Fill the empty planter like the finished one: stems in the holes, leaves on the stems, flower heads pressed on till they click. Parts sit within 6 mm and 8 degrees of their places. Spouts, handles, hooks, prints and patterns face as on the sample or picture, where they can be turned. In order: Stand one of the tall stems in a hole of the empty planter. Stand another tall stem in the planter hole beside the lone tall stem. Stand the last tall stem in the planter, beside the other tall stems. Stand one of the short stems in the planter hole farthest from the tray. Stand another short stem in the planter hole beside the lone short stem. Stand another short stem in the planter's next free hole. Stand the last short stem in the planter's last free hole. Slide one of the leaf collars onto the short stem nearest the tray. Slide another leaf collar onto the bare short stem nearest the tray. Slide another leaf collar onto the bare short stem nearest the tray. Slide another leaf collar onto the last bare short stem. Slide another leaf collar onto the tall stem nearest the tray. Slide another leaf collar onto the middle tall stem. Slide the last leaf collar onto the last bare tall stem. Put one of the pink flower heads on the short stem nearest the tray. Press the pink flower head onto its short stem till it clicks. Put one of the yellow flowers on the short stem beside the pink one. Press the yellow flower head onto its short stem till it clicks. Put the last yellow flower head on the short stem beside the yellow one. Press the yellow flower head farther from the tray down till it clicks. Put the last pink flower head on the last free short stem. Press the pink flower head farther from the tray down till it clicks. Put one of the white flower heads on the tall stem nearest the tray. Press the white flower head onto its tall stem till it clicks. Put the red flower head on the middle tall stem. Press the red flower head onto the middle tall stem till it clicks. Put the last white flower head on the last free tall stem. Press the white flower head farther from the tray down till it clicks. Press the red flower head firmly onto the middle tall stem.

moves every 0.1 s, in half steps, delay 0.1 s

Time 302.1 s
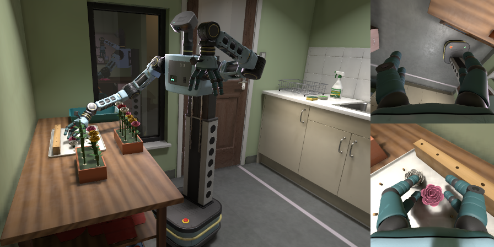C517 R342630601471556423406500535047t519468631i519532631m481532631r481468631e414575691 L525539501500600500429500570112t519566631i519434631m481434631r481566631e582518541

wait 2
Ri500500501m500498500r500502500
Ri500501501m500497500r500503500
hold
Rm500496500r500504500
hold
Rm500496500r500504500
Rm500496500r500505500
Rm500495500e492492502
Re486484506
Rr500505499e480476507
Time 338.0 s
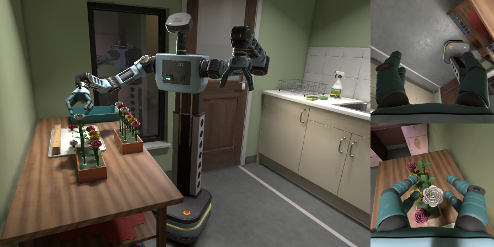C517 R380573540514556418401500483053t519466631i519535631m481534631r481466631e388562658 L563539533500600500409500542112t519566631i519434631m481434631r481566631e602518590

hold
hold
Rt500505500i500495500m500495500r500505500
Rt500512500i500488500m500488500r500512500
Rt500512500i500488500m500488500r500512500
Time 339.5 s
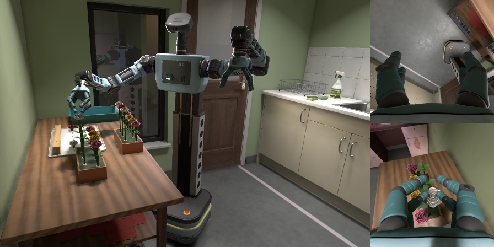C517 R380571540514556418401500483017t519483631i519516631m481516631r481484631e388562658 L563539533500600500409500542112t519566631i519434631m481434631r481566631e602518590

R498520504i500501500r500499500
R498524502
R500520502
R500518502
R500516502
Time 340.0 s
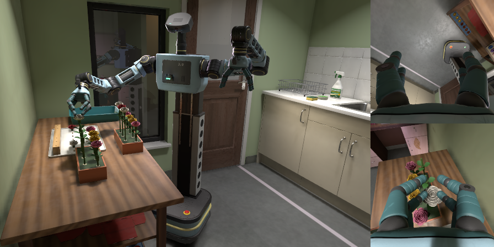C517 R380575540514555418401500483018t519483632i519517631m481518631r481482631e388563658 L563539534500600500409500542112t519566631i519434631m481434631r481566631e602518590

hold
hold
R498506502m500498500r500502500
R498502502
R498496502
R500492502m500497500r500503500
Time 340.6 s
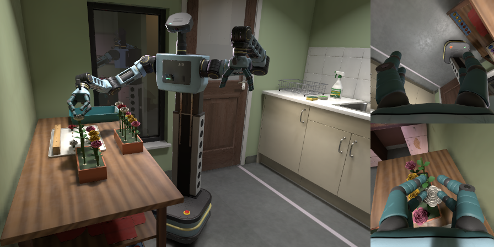C517 R380575541514556418401500483018t519483632i519517631m481518631r481482631e388563658 L563539534500600500409500542112t519566631i519434631m481434631r481566631e602518589

R500486502
R502484504
R500486504m500499500r500500499
Rm500501500r500499500
hold
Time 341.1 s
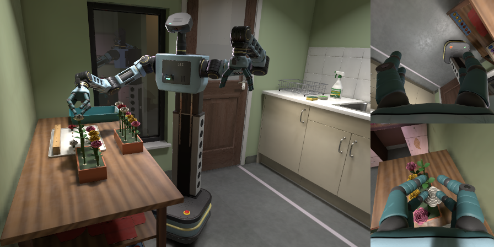C517 R380573540514556418401500483018t519483632i519517631m481516631r481484631e388562658 L563539533500600500409500542112t519566631i519434631m481434631r481566631e602518590

hold
R500488502
R500476506
R489464526
R474464551500504500500t500495500i500505500m500506500r500494500
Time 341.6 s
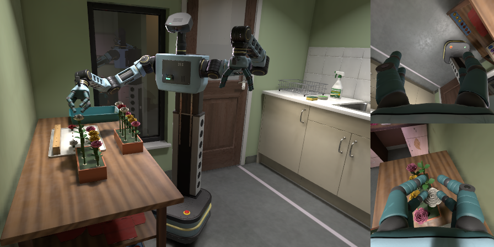C517 R380570541514556418401500483018t519483632i519517631m481517631r481483631e388562658 L563539533500600500409500542112t519566631i519434631m481434631r481566631e602518590

R455478585500512500500t500483500i500517500m500517500r500483500e470490579
R443496608500524500500t500482500i500518500m500519500r500481500
R436514622500532500500
R438526624500538500500
R440536622500542500500
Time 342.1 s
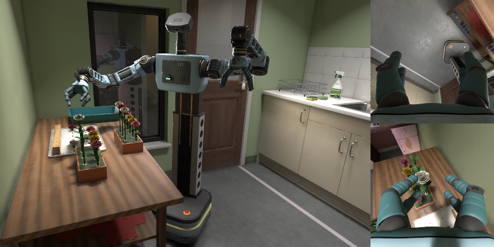C517 R369568560502556417400500498053t519465632i519534631m481534631r481466631e382560675 L563539534500600500409500542112t519566631i519434631m481434631r481566631e602518590

R442542618500544500500m500501500r500499500
R444544614500546500500
R449544608500546500500e509454594
R455546601500546500500e524492575
R455548599502548500500
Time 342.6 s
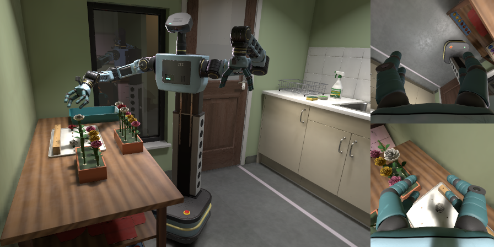C517 R356577585475555421405500530055t519464632i519535631m481536631r481464631e381550702 L563539534500600500409500542112t519566631i519434631m481434631r481566631e602518589

R451548599502550500500
R449548600500552500500
R449550600500552502500
R449552600500552502500e563562532
R451552599502552502500
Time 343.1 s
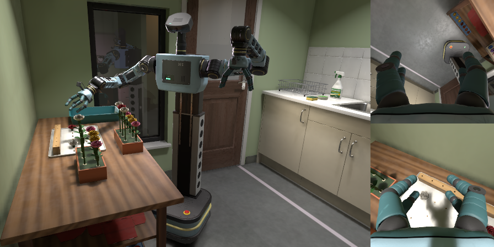C517 R345588605449555434421500562055t519464632i519535631m481536631r481464631e392562714 L563539534500600500409500542112t519566631i519434631m481434631r481566631e602518589

R449554600502550500500
R449556602500550500500
R447560604500550500500e556542510
R445560608500550500500e550536506
R443562610502550500500e544532501
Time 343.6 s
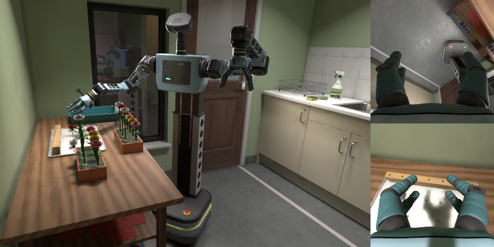C517 R333599627429556457448501586055t519464632i519535631m481536631r481464631e405572719 L563539534500600500409500542112t519566631i519434631m481434631r481566631e602518589

R440564614502546500500e542530499
R441566612502542500500e536526497
R443566608502536502500e528520497
R447564602500530502500e520516497
R458558581500520500500
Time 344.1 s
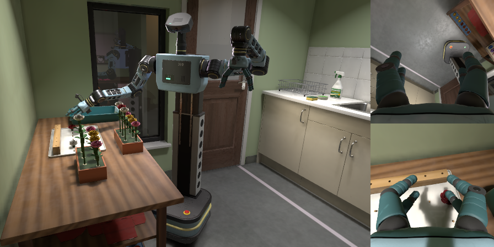C517 R320613650419556480477500597055t519464632i519535631m481536631r481464631e413578720 L563539534500600500409500542112t519566631i519434631m481434631r481566631e602518589

R470550559
R485532534
hold
R500504506
hold
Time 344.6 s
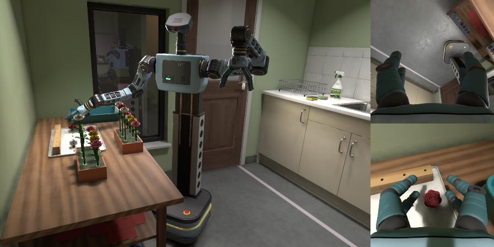C517 R315621660418556486483500599055t519464632i519535631m481536631r481464631e415579720 L563539534500600500409500542112t519566631i519434631m481434631r481566631e602518589

hold
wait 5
R500518502
R500536502
R500550502e521530469
R502548500e521530469
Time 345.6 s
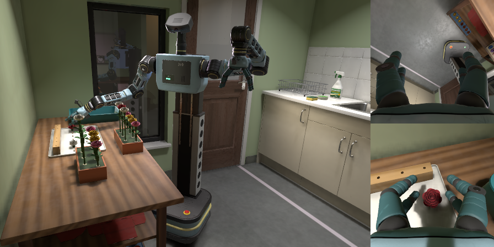C517 R315625660418556486483500599055t519464632i519535631m481536631r481464631e415580719 L563539534500600500409500542112t519566631i519434631m481434631r481566631e602518589

R504534500
hold
hold
R500500502
Rt500505500i500495500m500495500r500505500
hold
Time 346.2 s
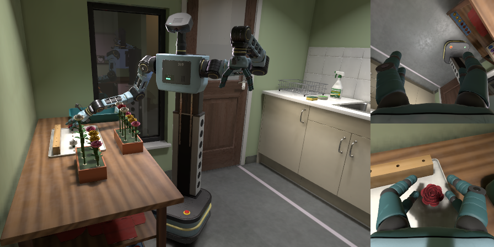C517 R315630660418556486483500599055t519464632i519535631m481536631r481464631e418584715 L563539534500600500409500542112t519566631i519434631m481434631r481566631e602518589

Rt500505500i500495500m500495500r500505500
Rt500502500i500499500m500498500r500502500
Rt500504499i500495499m500495499r500505499
Rt500503499
Rt500503499i500495499m500494499r500506499
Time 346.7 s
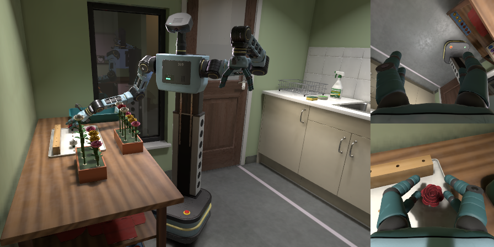C517 R315630660418556486483500599043t519471631i519530631m481531631r481469631e418584715 L563539534500600500409500542112t519566631i519434631m481434631r481566631e602518589

hold
Rt500501500
hold
Rt500499501i500502501m500497500r500502500
Rr500503500
Rm500497500
Rm500496500r500504500
R500498502
R500492502r500504500
R500484502m500495500
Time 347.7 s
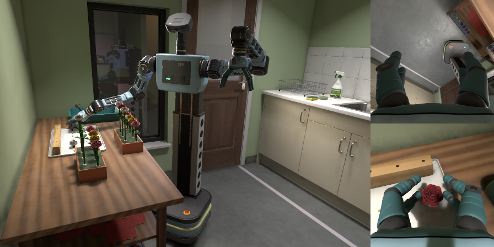C517 R315630660418556486483500599041t519471631i519528631m481530632r481470631e418584715 L563539534500600500409500542112t519566631i519434631m481434631r481566631e602518589

R502472502m500495499r500505499
R504462498
R517454482m500495499
R531448461502496502500r500505499e500498504
R550442436500490502500m500494499r500505499e502496504
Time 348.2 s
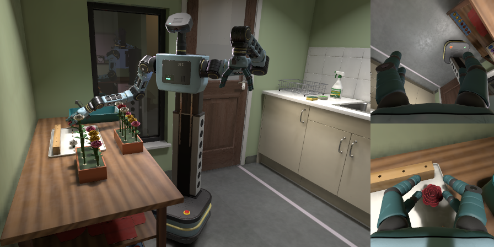C517 R316623658418556486483500599041t519471631i519528631m481529631r481471631e418583716 L563539534500600500409500542112t519566631i519434631m481434631r481566631e602518589

R564440420500480500500e498494508
R573438410500472500500r500506499e494492508
R575440406500468500500e488490508
R573440404500464500500e480484507
R573440404498460500500e472480505
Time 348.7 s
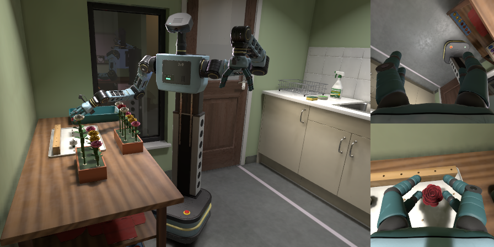C517 R331610640421556473467499594041t519471631i519528631m481529631r481471631e418582718 L563539534500600500409500542112t519566631i519434631m481434631r481566631e602518589

R573440404498456500500m500493499e464478503
R571440404498454500500m500493498e456474501
R571440404500452498500r500506499
R567440406500452498500
R567442408500450498500
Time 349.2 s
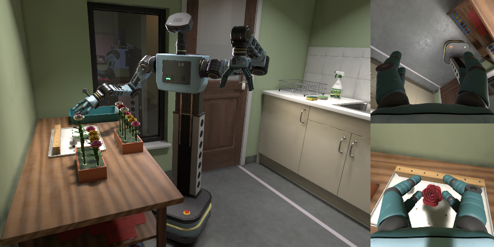C517 R346597618434556450439499579041t519471631i519528631m481528631r481471631e410577718 L563539534500600500409500542112t519566631i519434631m481434631r481566631e602518589

R563442410498450500500e437462478
R563442410498450500500e431456472
R561442410498452500500e429452464
R561442408500452500500
R561444406500450500500r500507499
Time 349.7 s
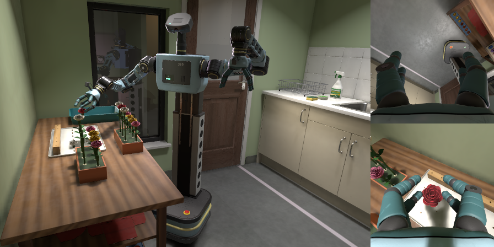C517 R361585598456556430415499553041t519471631i519528631m481528631r481471631e396569712 L563539534500600500409500542112t519566631i519434631m481434631r481566631e602518589

R559444404500450498500
R559444402498450498500
R557446400498452498500
R559448396498454500500m500494500
R559452390498456500500
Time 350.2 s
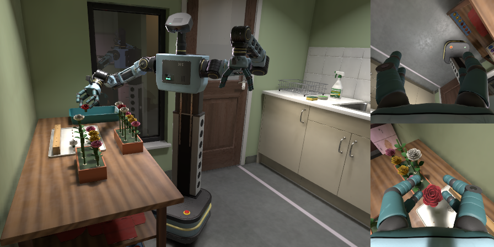C517 R373575578480556420403499524041t519471631i519528631m481528631r481472631e384561697 L563539534500600500409500542112t519566631i519434631m481434631r481566631e602518589

R560456386498458500500
R560464382498460500500m500494499r500506498
R558474380498464500500
R554490380498470500500
R545508387498476500500r500506499
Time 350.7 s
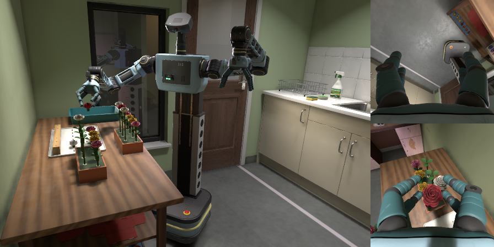C517 R388567551507556418400499491041t519471631i519528631m481528631r481472631e385564671 L563539533500600500409500542112t519566631i519434631m481434631r481566631e602518590

R533522411
R520528439498494500500
R509522468498498500500
hold
hold
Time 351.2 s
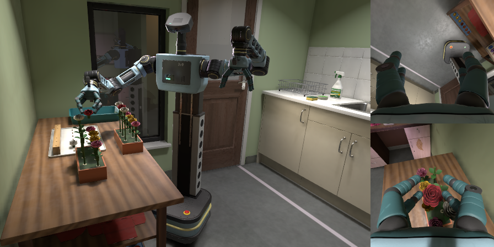C517 R394571535514556418402499482041t519471631i519528631m481528631r481472631e391564653 L563539533500600500409500542112t519566631i519434631m481434631r481566631e602518590

hold
Rm500494498r500505500
hold
hold
Rr500506499
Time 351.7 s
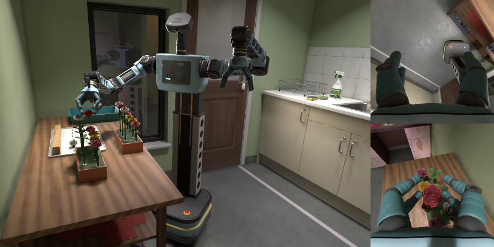C517 R394571535514556418402499482041t519471631i519528631m481528631r481471631e392564653 L563539533500600500409500542112t519566631i519434631m481434631r481566631e602518590

Rm500495499
hold
R498498502
R490500484
R481502463
R476504449m500496500
R474504447
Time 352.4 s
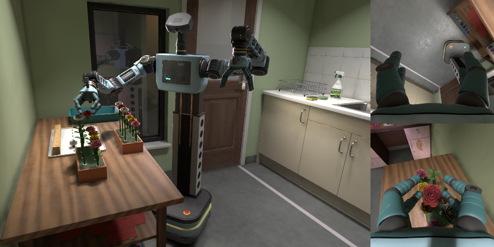C517 R392571532515556418402500482041t519471631i519528631m481528631r481471631e392563650 L563539534500600500409500542112t519566631i519434631m481434631r481566631e602518590

R479506461
R487506478m500495499
R494508492
R496508498
R498510502
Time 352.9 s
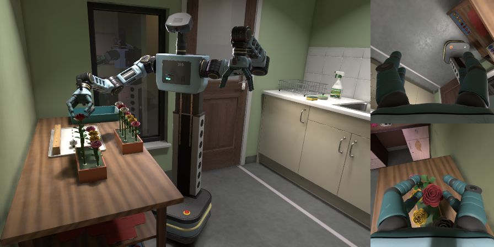C517 R388573524515556418402500482041t519471631i519528631m481530631r481472631e396560642 L563539533500600500409500542112t519566631i519434631m481434631r481566631e603518590

R500510502
R500508502m500492499
R500508502r500507498
R500506504m500491498
Rr500508498
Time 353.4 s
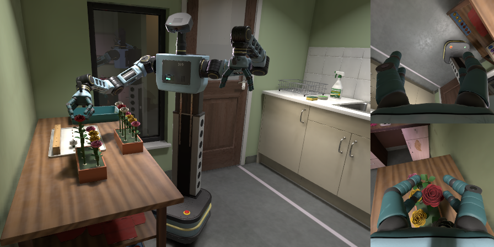C517 R388575523514556418402499482041t519471631i519528631m481531631r481470631e396560642 L563539533500600500409500542112t519566631i519434631m481434631r481566631e602518590

Rm500490498
Rm500490498r500509498
hold
Rm500489498r500510498
hold
R500498504
Rm500488498
Rr500511499
hold
Rm500488498r500512498
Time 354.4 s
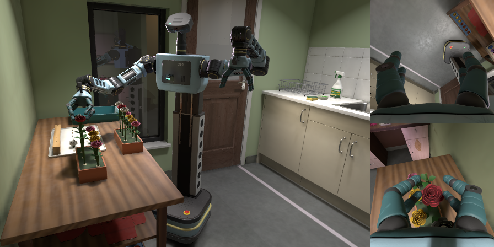C517 R388576524514556418402499482041t519471631i519528631m481530631r481470631e396561642 L563539533500600500409500542112t519566631i519434631m481434631r481566631e602518590

Rm500487498
hold
R500500504m500487497r500513497
R498506502
R498510500t500494500i500507500m500494498r500507498
R498510500m500495498r500506498
Rm500495498r500505498
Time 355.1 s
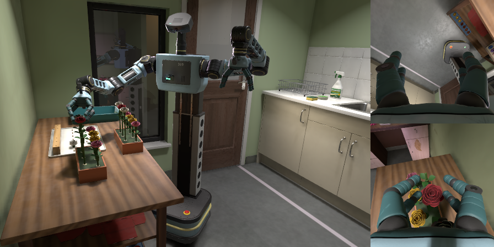C517 R388577523514556418402499482046t519469632i519531631m481530631r481470631e397561642 L563539533500600500409500542112t519566631i519434631m481434631r481566631e602518590

Rm500496499r500504499
R500500504m500497499r500503499
Rr500502500
Rm500498500
Rm500499500r500501500
Rr500501500
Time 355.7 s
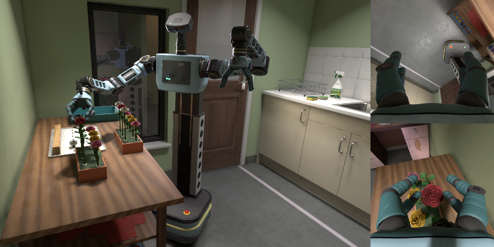C517 R388578523514556418402499482053t519466631i519535631m481531631r481469631e397561642 L563539533500600500409500542112t519566631i519434631m481434631r481566631e602518590

Rm500500499r500500499
Rm500501500r500499500
Rr500499500
Rm500501501r500498501
Rm500502501r500498501
hold
Rm500502500r500499500
Rr500499500
hold
R500494504
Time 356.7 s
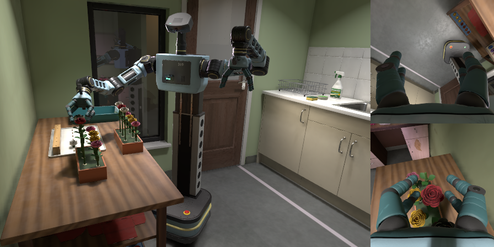C517 R388577523514556418402499482053t519466631i519535631m481535631r481466631e397561642 L563539533500600500409500542112t519566631i519434631m481434631r481566631e602518590

R500486504
R500476504
R498468504
R500468504
R500478504
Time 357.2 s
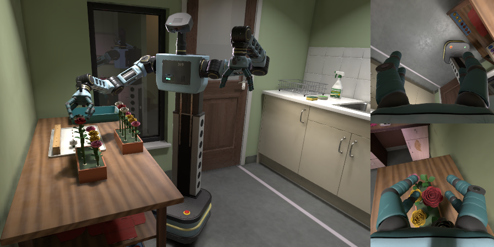C517 R388574523514556418402499482053t519466631i519535631m481535631r481466631e396560642 L563539533500600500409500542112t519566631i519434631m481434631r481566631e602518590

hold
hold
hold
Rt500505500i500495500m500495500r500505500
Rt500512500i500488500m500488500r500512500
Rt500512500i500488500m500488500r500512500
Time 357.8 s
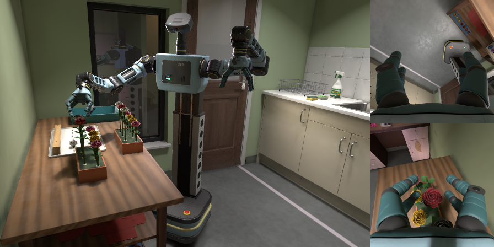C517 R388572524514556418402499482049t519468632i519533631m481533631r481467631e396559642 L563539533500600500409500542112t519566631i519434631m481434631r481566631e602518590

Rt500513500i500488500m500488500r500512500
Rt500506500i500494500m500495500r500506500
Rt500505500i500494500m500495500r500506500
Rt500503499i500496499m500497499r500504499
Rt500509497i500488496m500488496r500512496
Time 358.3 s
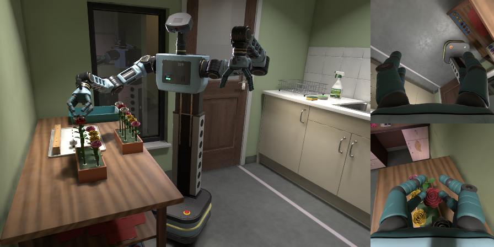C517 R388572524514556418402499482022t519482632i519520631m481520631r481481631e396559642 L563539533500600500409500542112t519566631i519434631m481434631r481566631e602518590

Rt500501500i500498500m500497500r500502500
hold
Rt500496501
hold
hold
Rr500499500
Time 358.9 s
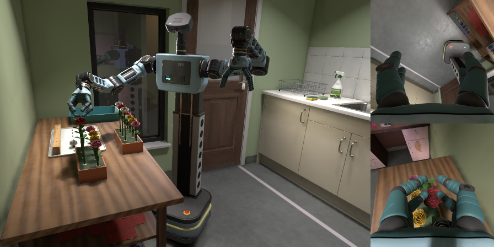C517 R388572524514556418402499482017t519483631i519517631m481517631r481483631e396559642 L563539533500600500409500542112t519566631i519434631m481434631r481566631e602518590

hold
R500506502
R500514502
R500520502
R500518504
R498514504
R498516504
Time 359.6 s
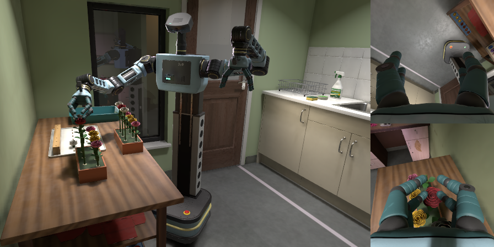C517 R388575523514555418402499482017t519483631i519517631m481517631r481483631e396560642 L563539534500600500409500542112t519566631i519434631m481434631r481566631e602518590

hold
hold
R498506502
R498502502
R498496502
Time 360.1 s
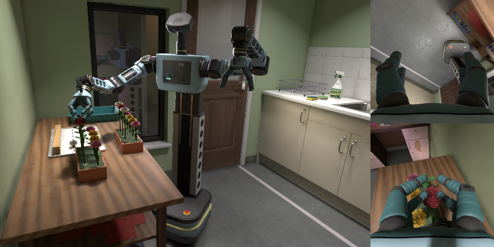C517 R388575524514555418402499482017t519483631i519517631m481517631r481483631e397560642 L563539534500600500409500542112t519566631i519434631m481434631r481566631e602518589

R496492502
R498488504
R498484504
R500486506
R500490504
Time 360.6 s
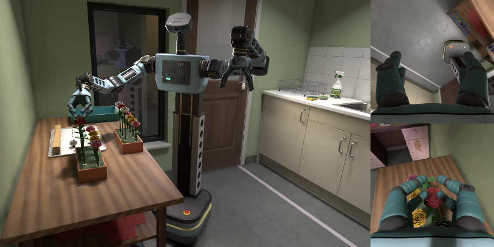C517 R388573523514556418402499482017t519483631i519517631m481517631r481483631e396560642 L563539533500600500409500542112t519566631i519434631m481434631r481566631e602518590

hold
hold
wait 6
R496504506
R494510508
R496512508
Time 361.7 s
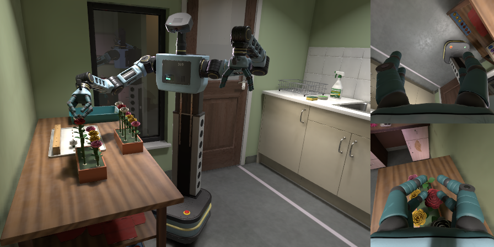C517 R388573524514556418402499482017t519483631i519517631m481517631r481483631e396560642 L563539533500600500409500542112t519566631i519434631m481434631r481566631e602518590

R500510504
R504504500
R506502498
R504496498
R502492500
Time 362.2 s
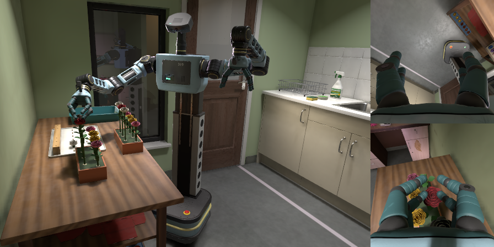C517 R388575524514556418402499482017t519483631i519517631m481517631r481483631e396560642 L563539534500600500409500542112t519566631i519434631m481434631r481566631e602518590

R500490502
R500488504
hold
hold
hold
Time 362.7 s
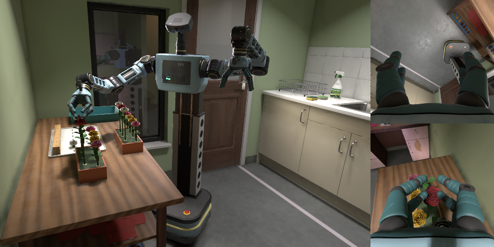C517 R388573523514556418402499482017t519483631i519517631m481517631r481483631e396560642 L563539533500600500409500542112t519566631i519434631m481434631r481566631e602518590

hold
R500488502e496490498
R498474506
R491462524
R483462545t500494500i500507500m500506500r500494500
R468476575500502500500t500482500i500518500m500518500r500482500
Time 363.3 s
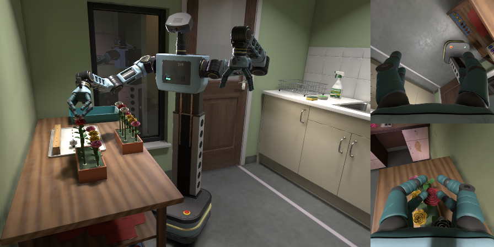C517 R388570524514556418402499482017t519483631i519517631m481517631r481483631e395558642 L563539533500600500409500542112t519566631i519434631m481434631r481566631e602518590

R457498597500504500500t500482500i500518500m500518500r500482500
R449524608500504498500
R447542608500504498500
R447558602500506498500m500503500
R447568596500506500500
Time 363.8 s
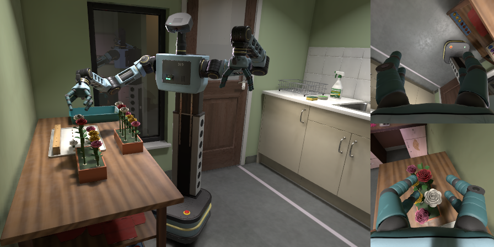C517 R379570543512555418401500485054t519465631i519534631m481535631r481465631e387563660 L563539534500600500409500542112t519566631i519434631m481434631r481566631e602518590

R447576592502506500500i500501500
R447578588502506500500e493506588
R447582584502508500500e498502580
R448584580500508500500e502502570
R448588576500506500500
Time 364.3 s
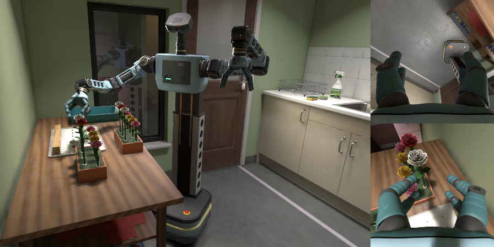C517 R367586562508556417400500490055t519464631i519535631m481536631r481464631e385566681 L563539534500600500409500542112t519566631i519434631m481434631r481566631e602518590

R446590574500506500500
R448590572500506500500
R448592570500506500500
R452590567502506500500
R456586559
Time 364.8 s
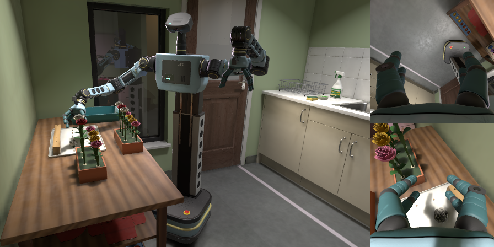C517 R356605578505555417400500494055t519464631i519536631m481536631r481464631e388568692 L563539534500600500409500542112t519566631i519434631m481434631r481566631e602518590

R469572543
R479556529500502500500
R490534516
hold
hold
